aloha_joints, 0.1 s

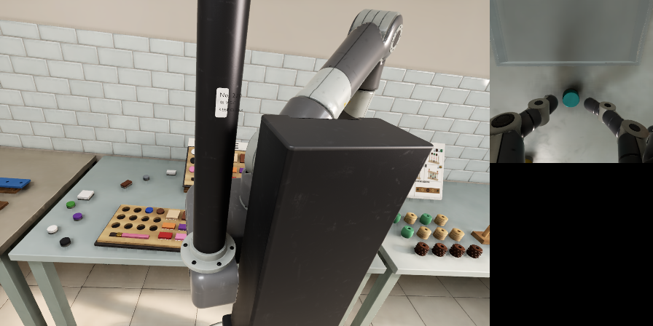R joints 58 46 2 131 12 0 -54, 280 -303 39, 5 -2 -100, 97 -25 5, 39, tips 0 -32 176, 30 125 157, 0 30 178, -30 124 157. Torso joints 880. Base. Camera -347 206 689, 84 -27 -48, -24 -96 11
[1.008, 0.804, 0.042, 2.294, 0.215, 0.004, -0.947, 0.25, 0.000, -0.032, 0.176, 0.030, 0.125, 0.157, 0.000, 0.030, 0.178, -0.030, 0.124, 0.157, 0.880, 0.000, 0.000, 0.000]

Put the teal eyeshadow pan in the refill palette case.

[1.010, 0.833, 0.047, 2.283, 0.219, -0.019, -0.939, 0.19, 0.000, -0.027, 0.176, 0.030, 0.126, 0.156, 0.000, 0.025, 0.178, -0.030, 0.124, 0.157, 0.880, 0.000, 0.000, 0.000]
